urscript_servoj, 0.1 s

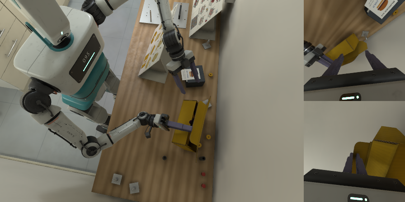R joints 40 20 -72 80 -76 -60 25, 662 -79 1010, 94 6 35, 35 2 -94, 13. L joints 115 43 -119 106 78 -41 43, 594 128 1029, 56 -31 -77, 48 88 0, 88. Torso joints 388. Base. Camera 573 -269 1815, -16 30 -94, 93 37 -4
servoj([0.6936, 0.3506, -1.2497, 1.3951, -1.3281, -1.0446, 0.4383]) # right
rq_move(230) # right
servoj([2.0001, 0.7476, -2.0773, 1.8436, 1.3582, -0.7145, 0.7457]) # left
rq_move(79) # left
set_torso([0.388])
set_base([0.000, 0.000, 0.0000])

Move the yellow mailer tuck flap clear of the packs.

servoj([0.6747, 0.3939, -1.1955, 1.5426, -1.1207, -0.9936, 0.2407]) # right
rq_move(231) # right
servoj([2.0171, 0.7863, -2.0742, 1.8612, 1.3839, -0.7263, 0.7080]) # left
set_base([0.000, 0.000, -0.0001])
